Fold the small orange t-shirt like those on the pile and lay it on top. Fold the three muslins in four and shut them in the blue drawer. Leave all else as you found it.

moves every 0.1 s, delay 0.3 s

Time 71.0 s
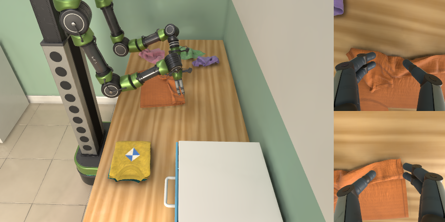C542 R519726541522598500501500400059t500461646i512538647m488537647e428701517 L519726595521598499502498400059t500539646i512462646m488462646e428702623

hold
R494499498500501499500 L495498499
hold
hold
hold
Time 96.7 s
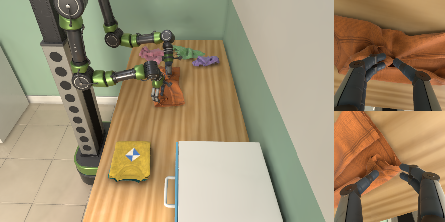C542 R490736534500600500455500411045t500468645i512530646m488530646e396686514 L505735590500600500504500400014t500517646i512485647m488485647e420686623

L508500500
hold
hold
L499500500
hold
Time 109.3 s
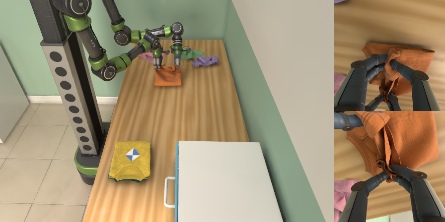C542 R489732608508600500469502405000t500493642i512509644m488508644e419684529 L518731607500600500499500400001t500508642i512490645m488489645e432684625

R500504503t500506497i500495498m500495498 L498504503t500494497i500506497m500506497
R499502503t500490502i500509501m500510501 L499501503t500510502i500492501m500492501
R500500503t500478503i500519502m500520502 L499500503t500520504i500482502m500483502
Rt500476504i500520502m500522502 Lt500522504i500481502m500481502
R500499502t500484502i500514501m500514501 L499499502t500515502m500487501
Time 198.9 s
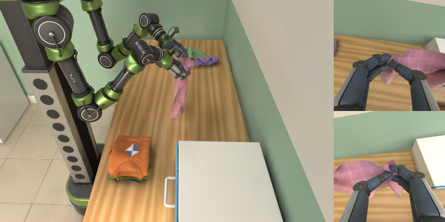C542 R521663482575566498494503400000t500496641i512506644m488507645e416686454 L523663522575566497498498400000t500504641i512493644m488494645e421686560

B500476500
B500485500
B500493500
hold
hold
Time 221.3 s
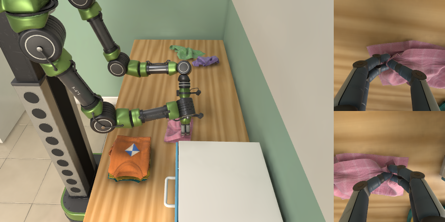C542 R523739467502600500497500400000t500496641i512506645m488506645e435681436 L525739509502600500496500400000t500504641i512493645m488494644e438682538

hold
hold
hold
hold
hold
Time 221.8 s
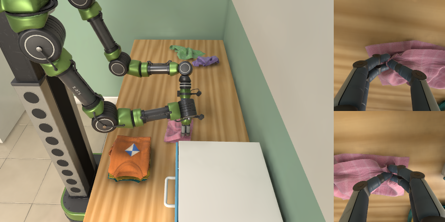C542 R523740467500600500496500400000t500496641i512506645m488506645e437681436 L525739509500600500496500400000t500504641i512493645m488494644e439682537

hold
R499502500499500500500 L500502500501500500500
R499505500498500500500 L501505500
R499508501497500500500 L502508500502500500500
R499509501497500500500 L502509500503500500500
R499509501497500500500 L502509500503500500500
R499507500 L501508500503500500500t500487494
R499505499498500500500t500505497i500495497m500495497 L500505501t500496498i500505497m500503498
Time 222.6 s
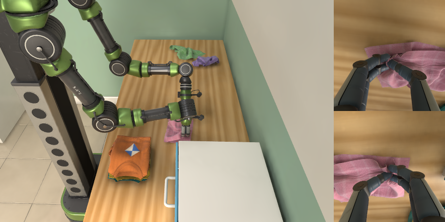C542 R523741467500600498496498400000t500496641i512506645m488506645e437681436 L525741509500600502496502400000t500504641i512493645m488494644e440681537

R499502497t500488503i500510501m500510501 L500502503t500513503i500490501m500488501
R499500497t500477504i500515501m500515501 L499501504t500520504i500479502m500484502
R499500496t500475504i500521501m500521502 L499500505t500527504i500477502m500476502
R499500496501500500500t500484502i500515501 L499499505t500518502i500485501m500484501
R499500496m500509501 L499500505499500500500t500512501m500490501
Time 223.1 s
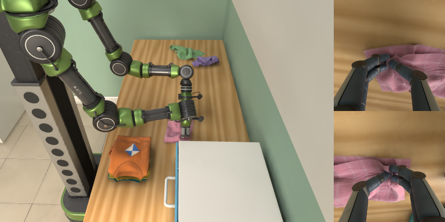C542 R523744467500600495496495400000t500492642i512509645m488509645e438681437 L526744509500600505496505400002t500509642i512489645m488490644e441681537

R499500496 L500500505t500507501
R499499496501500500500 L500500505499500500500t500505501
R499500495 L500500505t500504501
R499500495501500500500 L499500505499500500500
R499500495 L499501505
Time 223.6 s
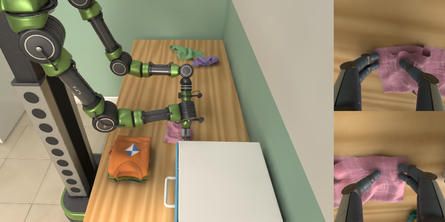C542 R523744465500600496496496400038t500472645i512527646m488527647e437681436 L526744511500600504496504400044t500531645i512470646m488470647e441681537

R499499496 L499501505m500501500
R499499496501500500500t500500501 L499501505t500495499i500503499m500504499
R499499496 L499500505500500500500t500490498i500506499m500507499
R499500496 L499500505t500488497i500508498m500508498
R499500496 L499500505t500500501i500498501m500497501
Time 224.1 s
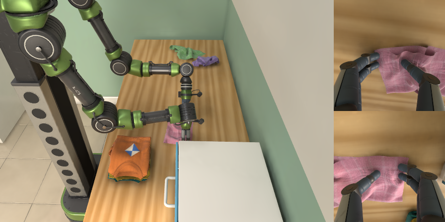C542 R523744464500600497496497400038t500471645i512527646m488527647e437681435 L526744513500600502496502400047t500535646i512470646m488470647e441681538

L499499504m500495501
Rt500501499 L499499504m500494501
L499500503
Lt500502500
hold
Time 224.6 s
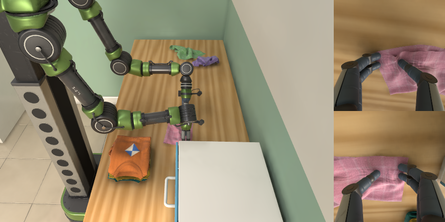C542 R523744462500600498496498400039t500471646i512527646m488527647e437681435 L526744515500600502496502400039t500529645i512472646m488472647e441681539

L499500500500500500500
L499500500t500501500
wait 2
R499495500 L499496500
R499489499501500500500 L499490500499500500500t500497500i500503500m500504500
R498480499t500504499i500497499m500497499 L497480499t500495499i500504499m500504499
R496472499502500500500t500508498i500494499m500493499 L494472499498500500500t500487497i500510498m500510498
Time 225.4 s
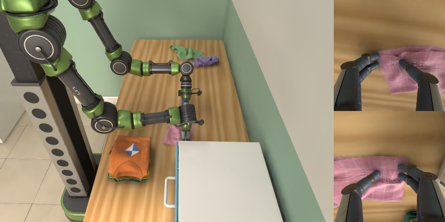C542 R523744462500600498496498400038t500472645i512527646m488527647e437681435 L526744516500600502496502400043t500531645i512471647m488471647e441681539

R491468500t500511497i500492498m500491498 L488467497t500498500i500502500m500502500
R485467501t500500501i500500501m500500501 L482467496t500496500i500504500m500503500
R478470502t500495502i500503501m500504501 L476470495t500504502i500497501m500497501
R473475503 L471475494
R469481503500500500500 L467481494
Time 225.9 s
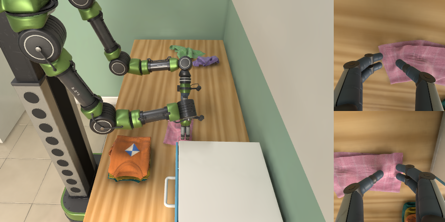C542 R522735462500600500496500400023t500480643i512521645m488521645e435681434 L524735515500600500496500400029t500523644i512477646m488477646e439682539

R468487502 L466487493
R472492501 L472492494
R479496501 L480495495
R488498501 L488498498
hold
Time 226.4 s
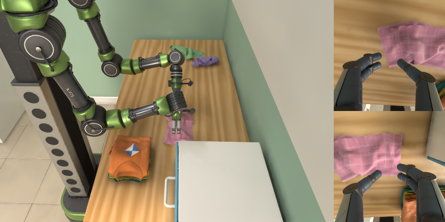C542 R510726463500600500496500400034t500474645i512525646m488525647e426684434 L512726513500600500496500400034t500526646i512475646m488475646e429684539

L498500500
hold
hold
hold
hold
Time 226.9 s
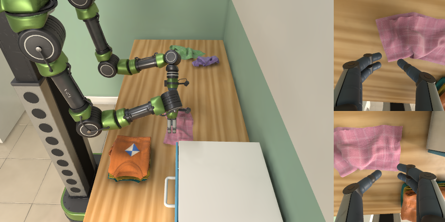C542 R506725463500600500496500400034t500474645i512525646m488525647e422685433 L508725512500600500496500400034t500526646i512475646m488475646e424685540

R498500500 L498499500
hold
hold
R499499500
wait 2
R498500500t500505500i500496500m500495500 L498501498500499500500t500494500i500505500m500504500
R496502499500501500500 L497502496501497500500
R494506499499502500500t500505500i500496500m500495500 L495506493501494500500t500494500i500505500m500504500
R492509499499503500500t500505500i500496500m500495500 L493509491501491500500t500495500i500505500m500504500
R491513499499504500500t500504500i500496500m500495500 L491513489501488500500i500505500m500504500
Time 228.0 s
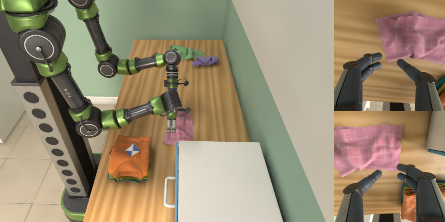C542 R506725463500600500496500400030t500476645i512524646m488524647e421685433 L508725512500600500497500400030t500524646i512477647m488476646e424685540

R491516499499505500500i500496500 L491516489501486500500m500504500
R492519499499506500500i500499500m500499500 L492518490501485499500t500498499i500501500m500501500
R493520499498505500500t500506498i500497499m500496499 L492520492501485500500t500495498i500503499m500503499
R495521500498505500500t500501500i500499500m500499500 L495521495501486500500t500499500i500501500m500502500
R497522500499504500500t500504499i500497500m500496499 L496522497501488500500t500501500
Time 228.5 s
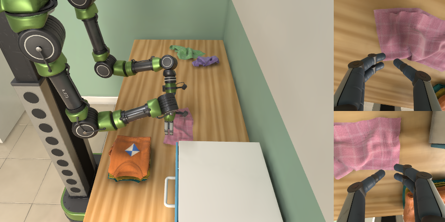C542 R503730463499600499491499400018t500482645i512518646m488517647e418685433 L505730508499600502512502401017t500518646i512484647m488482646e420686540

R498523500t500498501i500499501m500501501 L498523499
R499522500500502499500 L499522499i500499500
R499518500 L499519500
R499513500m500501500 L499513500
hold
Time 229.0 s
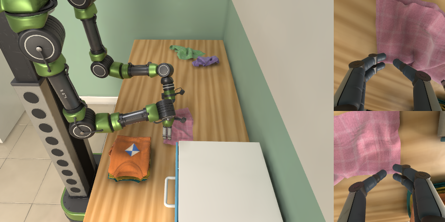C542 R502740463499600497485497401013t500485645i512516646m488515646e415686432 L504739506499600503529503404015t500517645i512485646m488484646e415686540

R499503500
hold
L499500500
hold
Rt500499500
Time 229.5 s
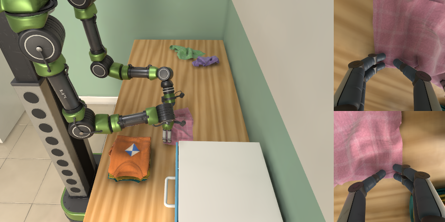C542 R502744463500600497484497401015t500484645i512516647m488516647e414686432 L504744506499600503529503404016t500517645i512484646m488484646e415686540

R499500500500499500500 L499500501t500500501
R500500499 L500500502500501500500t500499500i500501500m500501500
R501499498500498500500 L501500505500504500500t500496499i500504499m500504499
R503499497500497500500 L503500508500508500500
R504500496500496500500 L504500511500510500500m500502499
R505500495500496500500 L505499512500512500500t500499500i500501500
R504500495500496500500 L506499513501512500500t500501501i500500501m500499501
R504500495499496500500 L506499513500513500500i500499501
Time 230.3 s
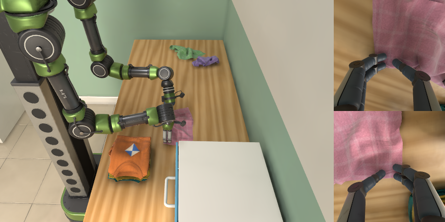C542 R502744462500600497486497401016t500483645i512516647m488516647e415686432 L504744508499600503525503403011t500514644i512486646m488486646e415686540

R504499495499495500500 L507500512500513500500
R505499495500495500500 L507499512500512500500
R505500496500496500500t500500501 L507500510500511500500
R503500497 L505500508500508500500
R501500498500498500500 L503500505500505500500
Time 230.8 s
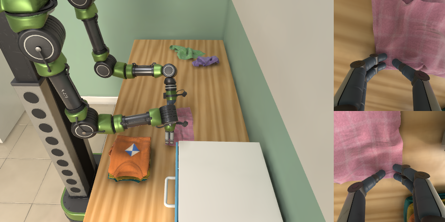C542 R504744460500600497492497400016t500483645i512516647m488516647e417685432 L507744513500600503508503400011t500515645i512487646m488486646e420686540

hold
hold
Rt500500499
hold
hold
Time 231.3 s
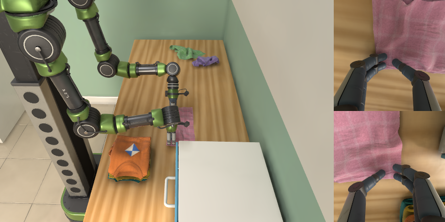C542 R506744459500600497497497400016t500482646i512516647m488516647e419685432 L509744516500600503497503400011t500515645i512487646m488486646e423685540

Rt500501500
Rt500501500
L499500502
L499500504
L499500505
L499500505
R499497500 L499498504
R499492500 L499495503
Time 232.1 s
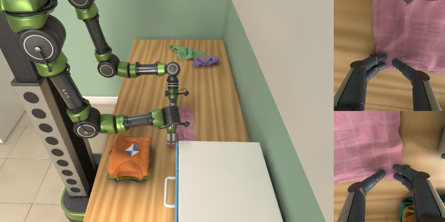C542 R506744459500600497497497400016t500483645i512516647m488516647e419685432 L509744516500600503496503400011t500515645i512487646m488486646e423685540

R499483499502501499500t500495500i500505500m500505500 L499488502499500500500
R498472499503502498500 L499480501498500499500
R495460497503506496500 L499473502497501496500t500502500i500497500m500498500
R490452496502510493500 L498467504498503489500
R485449494502514491500 L496465507499504484500i500498500
